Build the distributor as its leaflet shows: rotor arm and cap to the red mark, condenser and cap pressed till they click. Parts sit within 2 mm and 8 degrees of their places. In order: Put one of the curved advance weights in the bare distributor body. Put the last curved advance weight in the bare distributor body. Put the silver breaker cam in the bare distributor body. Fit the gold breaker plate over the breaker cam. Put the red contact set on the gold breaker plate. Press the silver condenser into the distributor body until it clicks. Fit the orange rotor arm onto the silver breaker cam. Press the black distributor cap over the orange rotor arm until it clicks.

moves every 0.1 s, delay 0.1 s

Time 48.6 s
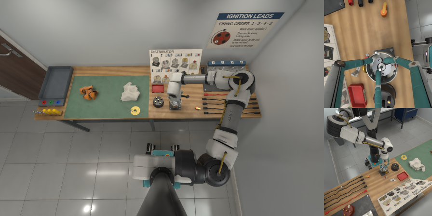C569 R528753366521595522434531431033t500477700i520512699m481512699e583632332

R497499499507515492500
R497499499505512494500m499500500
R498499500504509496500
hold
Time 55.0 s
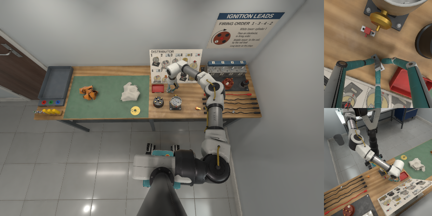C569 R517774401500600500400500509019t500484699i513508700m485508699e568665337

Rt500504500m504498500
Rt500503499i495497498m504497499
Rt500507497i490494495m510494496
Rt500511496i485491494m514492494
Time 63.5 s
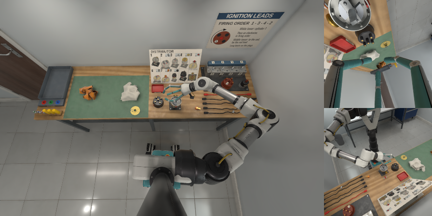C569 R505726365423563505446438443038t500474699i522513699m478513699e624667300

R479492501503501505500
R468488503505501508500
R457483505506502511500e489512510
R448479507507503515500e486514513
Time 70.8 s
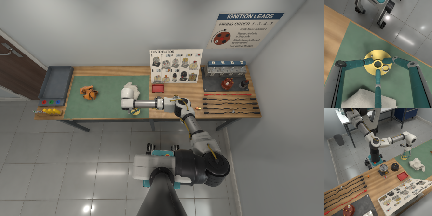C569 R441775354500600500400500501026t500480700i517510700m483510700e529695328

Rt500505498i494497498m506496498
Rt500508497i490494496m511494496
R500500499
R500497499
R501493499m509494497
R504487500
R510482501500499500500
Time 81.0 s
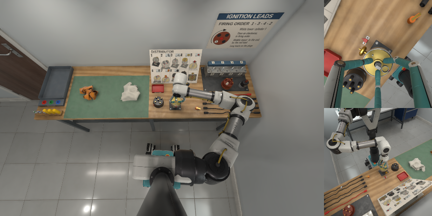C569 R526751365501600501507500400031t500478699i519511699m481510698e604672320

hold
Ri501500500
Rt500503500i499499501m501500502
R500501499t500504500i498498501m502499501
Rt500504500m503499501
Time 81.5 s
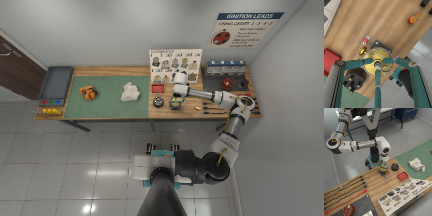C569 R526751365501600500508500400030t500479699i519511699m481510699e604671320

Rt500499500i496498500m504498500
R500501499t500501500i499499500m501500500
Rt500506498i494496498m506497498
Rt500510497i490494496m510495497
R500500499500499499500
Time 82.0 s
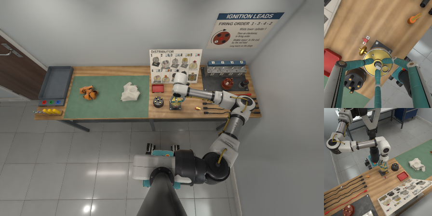C569 R526751365501600500508500400024t500481699i516509699m483509699e604671319

R500500499500498499500
R500499499t500507498
R499499499500498500500
R499499499501498500500
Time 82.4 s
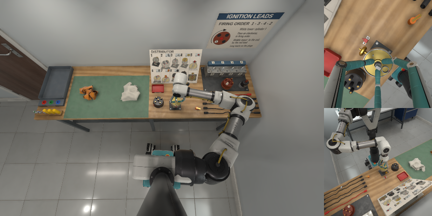C569 R526751365501600500510500400023t500482699i515509699m484509699e604671319

hold
hold
hold
R499499499
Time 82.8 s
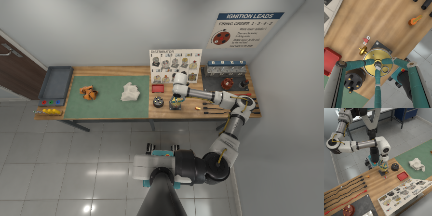C569 R526751365501600501511501401023t500482699i515509699m484509699e604671319

R499498498501499500500
R499498498503499500500
R499498498504498500500
R499498497504498500500
R499499498
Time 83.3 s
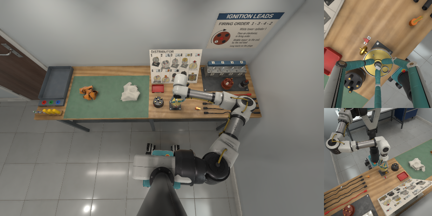C569 R526750365501600504512504401023t500482699i515509699m484509699e605671318

R499500499502499500500
R499502499t500506499i491495497m510496497
R499502499
hold
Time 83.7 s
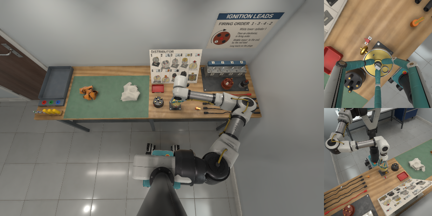C569 R526751365501600506514506401023t500483699i515510699m484509699e606672318

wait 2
Rt500503500i496497499m504498499
R499499499t500499500i501500500m499500500
Ri501501500m499501500
R499498499t500499500i501501500m499501500
Rt500498500i502501500m498501500
Rt500497500i503501500m497502500
Ri502501500
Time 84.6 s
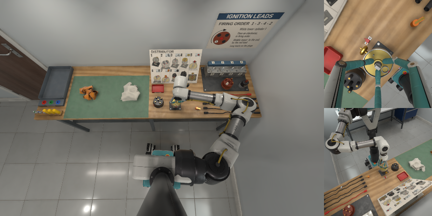C569 R526751365501600506514506401028t500480699i518511699m482510699e606672318

R499499499t500498500i502501500
Rt500498500
Rm499501500
R499498499i501500500
R499492499t500499500
R499485500t500502500i498498500m501499500
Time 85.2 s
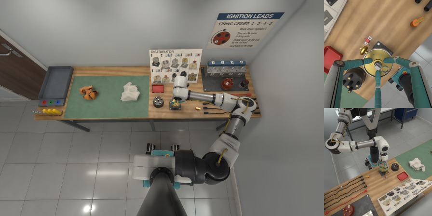C569 R526751365501600506514506401035t500476699i520512699m479512699e606672318

R498474503500501499500t500504500i496498500m503498500
R498464508499503500500
R499454520496513501500t500501500i499499500m501500500
R501448535493524503500t500505499i494496498m506497499
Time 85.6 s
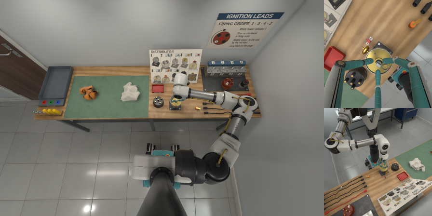C569 R526743366501600506512506401028t500480699i517510699m482511699e605667320

R506458552489535504500t500501500i500499500m501500500
R510477562486543504500t500502500i497498500m502498500
R513511557484546503500t500498501i503502501m498501501e467501521
R514542544484545501500
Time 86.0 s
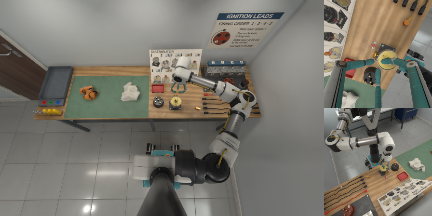C569 R528731382497600494474493404022t500482699i515508699m484509699e597663326

R513564523487535500500
R511573506492524499500
R507569493496513499500
R504560487
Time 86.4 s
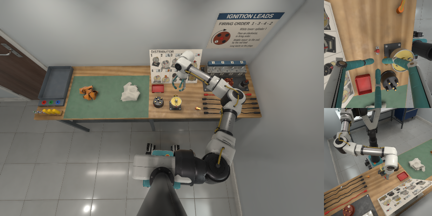C569 R532751389492598481441480422026t500481700i517510699m483510699e591672327

R502546487
R500533488e503514494
R499519492
R499509495
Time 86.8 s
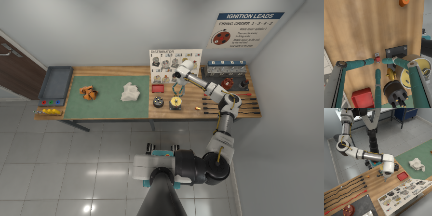C569 R532765385492598480438480424026t500481700i517510699m483510699e591678325

hold
hold
hold
hold
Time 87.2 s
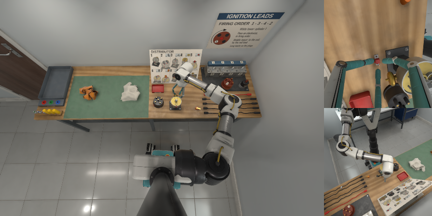C569 R532767385492598481438480424026t500481700i517510699m483510699e592678325

R498503499
R498508498
R498514497
R498517497
R498515498
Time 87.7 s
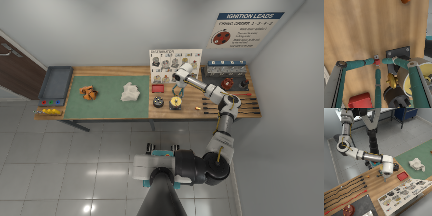C569 R532770384492598481438480424026t500481700i517510699m483510699e591680325

R498512498
R499507498
hold
hold
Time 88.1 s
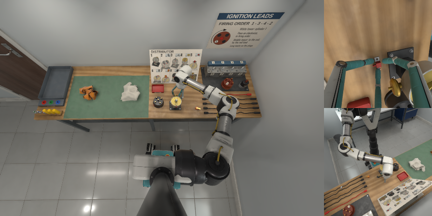C569 R532774384492598481438480424026t500481700i517510699m483510699e590682324

hold
R499499499
hold
Rt500503500i498499500m502499500
Rt500505500i497498500m504498500
Rt500505500i497498500
Rt500505500i497498500m504498500
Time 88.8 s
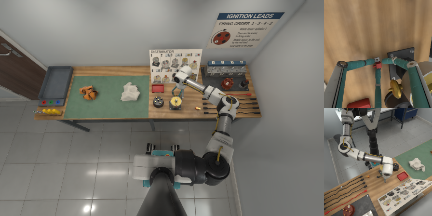C569 R532774384492598481438480424020t500485700i515509699m486509699e590682324

Ri497498500m504498500
Ri496498500m504498500
Rt500504499i496498499m504497499
Rt500506497i494496497m506496497
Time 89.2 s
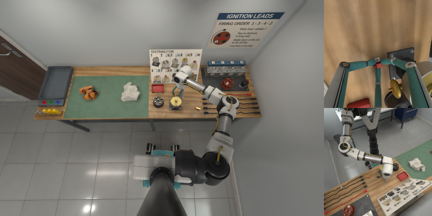C569 R532774384492598481438480424015t500487700i513508700m488507700e590682325

Rt500506498
hold
hold
hold
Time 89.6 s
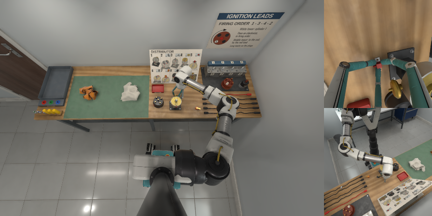C569 R532774384492598481438480424014t500488699i512507699m489507699e590682324

hold
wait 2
R499495499
R499491500
R502486502
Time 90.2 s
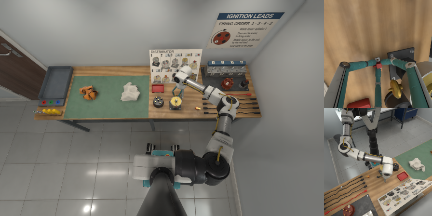C569 R532774384492598481438480424014t500488699i512507699m489507699e590682324

R507484506
R516487513
R523493519
R522501519
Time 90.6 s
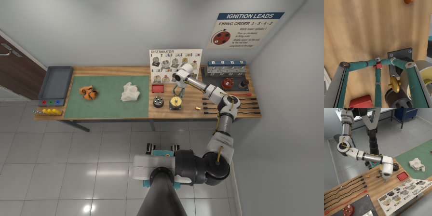C569 R535770387492598481438480424014t500488699i512507699m489507699e591680325

R516508515
R509508508
hold
hold
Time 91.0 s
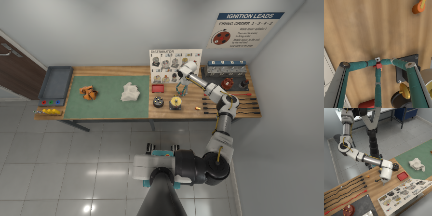C569 R540772391491598480438479424014t500488699i512507699m489507699e589680326

hold
hold
R499500499
R499501499
R499503499
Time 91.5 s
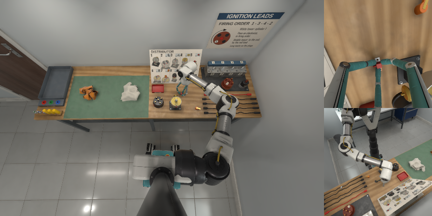C569 R541773391492598481438480424014t500488699i512507699m489507699e589680326

R499504499
R499504499
R499503499
R499502499
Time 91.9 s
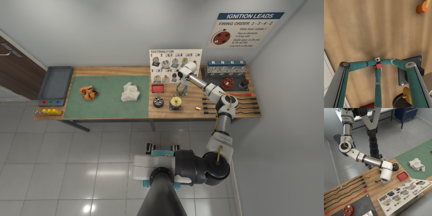C569 R540774391492598481438480424014t500488699i512507699m489507699e588681326

hold
hold
R499499499
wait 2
Ri495495498
hold
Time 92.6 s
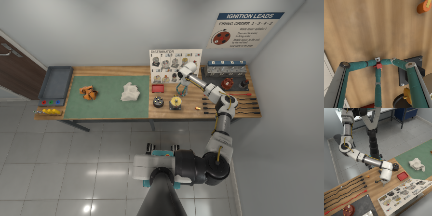C569 R540775392492598481438480424014t500488699i513507699m489507699e588681326

hold
Rt500503499i497497499m504498499
Rt500501500i499499500m501499500
R499498498t500499500i501500500m499500500
Rt500499500i501501500m499501500
Rt500498500i502501500m498501500
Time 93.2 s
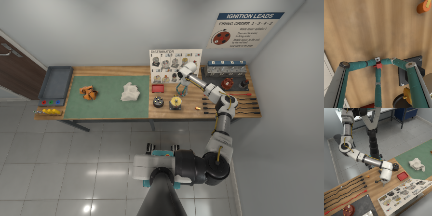C569 R540774391492598481438480424017t500487700i514508699m487508699e588681326

Rt500497500i502501500m498501500
Rt500496500i503502500m497502500
Rt500495500i502501500
Ri501500500m498501500
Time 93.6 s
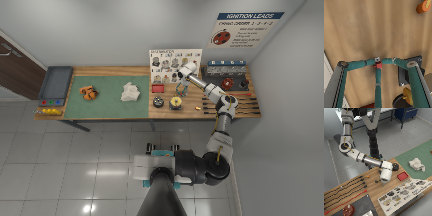C569 R540774391492598481438480424024t500482700i517510699m485510699e588681326

hold
Rm499500500
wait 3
Rt500499500i501501500m498501500
hold
Rt500499500
hold
hold
R499493499
R499487499
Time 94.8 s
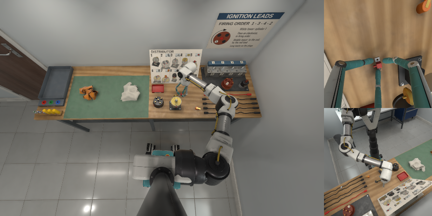C569 R540774391492598481438480424029t500479700i518510699m481511699e588681326

R500480499
R499475499501501499500
R498473498505507497500
R497475496509514494500
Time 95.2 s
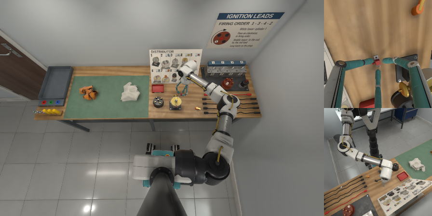C569 R540768391492598482437482425029t500479700i518510699m481511699e591678325

R497485494511520492500
R496497494512521492500
R496505495510518494500
R497508496508513496500
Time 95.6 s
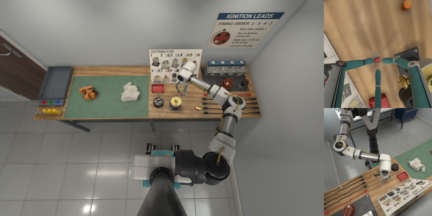C569 R540765391498600496421496438029t500479700i518510699m481511699e597678322

R498506498505508498500
hold
hold
R499499499
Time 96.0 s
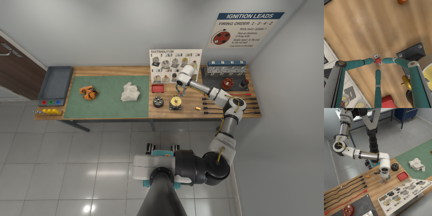C569 R540767391500600500417500444029t500479700i518510699m481511699e598680321

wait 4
R500499499
hold
hold
hold
R499503499
R499508499500500499500
R499514499
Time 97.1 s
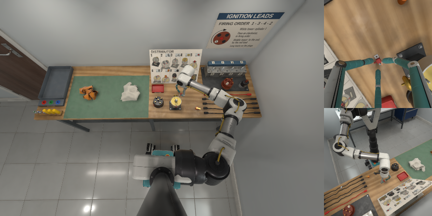C569 R540768391500600500417500444029t500479700i518510699m481511699e598680321

R499517499500501499500
R499516499
R498513499
hold
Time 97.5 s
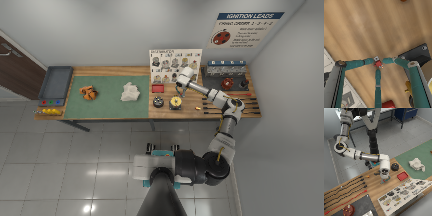C569 R540773391501600500417500445029t500479700i518510699m481511699e596683321

hold
hold
hold
Rt500503500i498499500m502499500
Rt500505500i493496500m507496500
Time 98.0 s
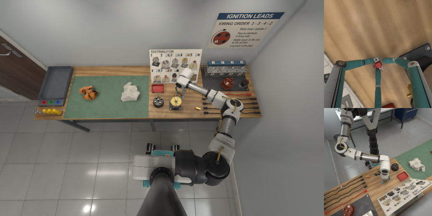C569 R540774391501600500417501445029t500479700i518510699m481511699e596683321

Rt500505500i496498500m508495500
Rt500505500i496498500m504497500
Rt500501500i499499500
Rt500504498i493496498m505497498
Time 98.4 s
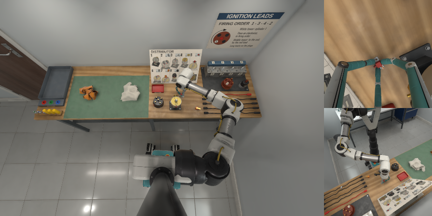C569 R540774391501600500417501445016t500486700i514508699m488507700e596683321

Rt500507497i490494496m509495496
hold
Rt500507498i490495496m510495496
hold
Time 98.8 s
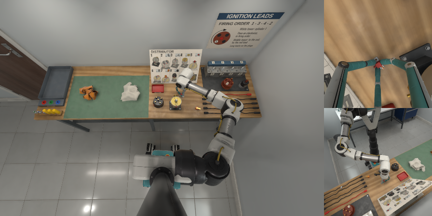C569 R540774391501600500417501445013t500487698i512506699m489506699e596683321

Rt500506498i490496497m509496497
hold
hold
R499495499
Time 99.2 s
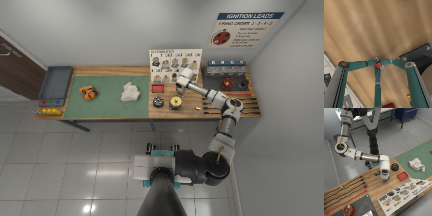C569 R540774391501600500417501445013t500488698i512507699m489506699e596683321

R499491499e502494501
R499486499500502500500e504490501
R499482499500506500500e504491501
R499478498500515500500
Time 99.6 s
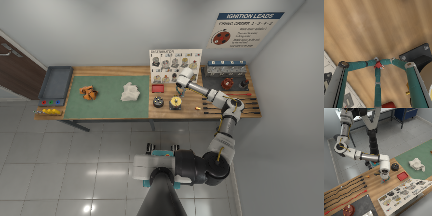C569 R540772391501600500416501446013t500488698i512507699m489506699e597681321

R498476498500525500500
R498475497500535500500
R498474497500542500500
R497474497500546500500
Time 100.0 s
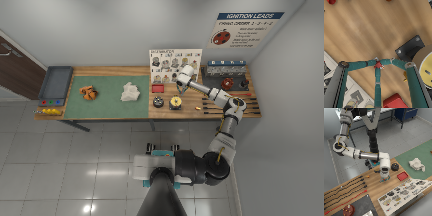C569 R540765391500600500404500471013t500488698i512507699m489506699e598679321

R497475496500548500500i488495496m511495496
R496477495500549500500t500507498i486495495m512494495e502496500
R496478495500549500500t500508498i485494495m513493495
R496478495500550499500
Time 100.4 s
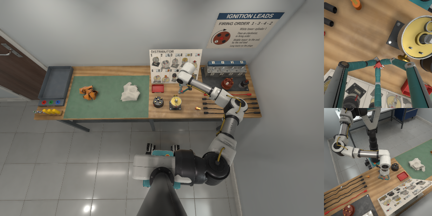C569 R539758389500600500403500523013t500488698i512507699m489506699e599679320

R495479494500550500500m514493495
R494480493500550500500
R494480492500550500500
R493481491500550500500
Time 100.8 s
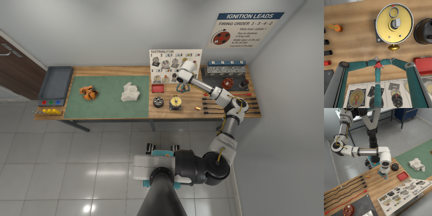C569 R538751388500600500429500570012t500488699i512507699m489506699e600679320

R493482491500550500500e502500499
R492483489500549500500
R492483488500550499500
R490484487500550499500
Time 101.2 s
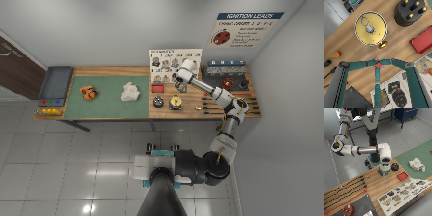C569 R536746385500600500476500597012t500488699i512507699m489506699e600679320

R489486486500550500500
R488489484500550500500
R487491482500550500500
R486494480500549500500e499509497
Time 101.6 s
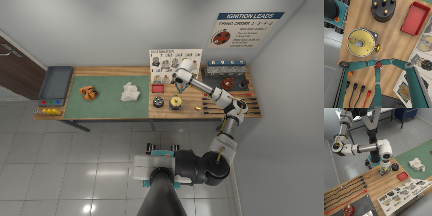C569 R533742381500600500530500595012t500488699i512507699m489506699e599682319

R485497479500548500500e499508497
R485501479500545500500e503500498
R486504481500539500500i485494495m514494495e503499498
R489507484500528500500e503500498
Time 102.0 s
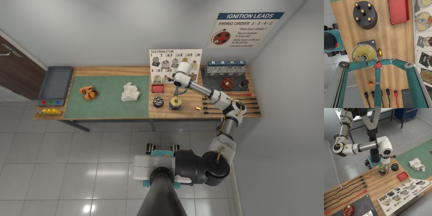C569 R528741375500600500574500568012t500488699i512507699m489506699e599683319

R490510487500518500500
hold
R496504495
Ri484495494
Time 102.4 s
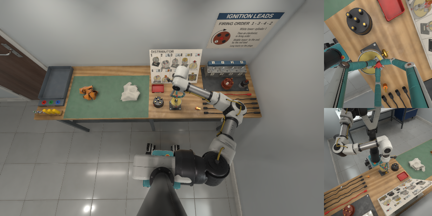C569 R526744371500600500586500551012t500488698i512507699m489506699e599684318

hold
hold
R499500499500502500500
R499501499500506500500
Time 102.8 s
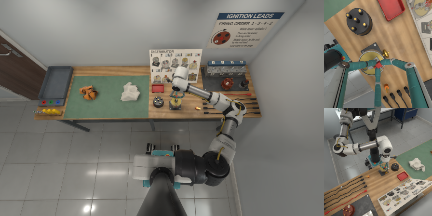C569 R526744371500600500586500551012t500489698i511507699m489506699e599684318

R499501499499509500500
R498501499499511499500
R498502499499510499500
R498503499
